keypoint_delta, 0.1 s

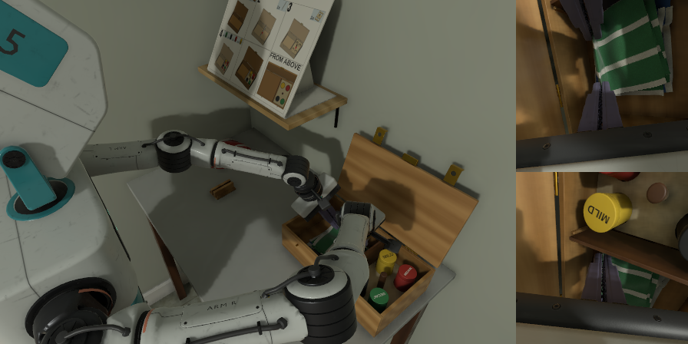R 242 767 592, 25 88 41, -73 45 -52, 3. L 185 768 669, 47 88 10, -73 45 -52, 3. Base. Camera 818, -4 64 77, 100 5 0

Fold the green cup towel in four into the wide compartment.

R500500499498502498505498502 L500500501503498503496502498
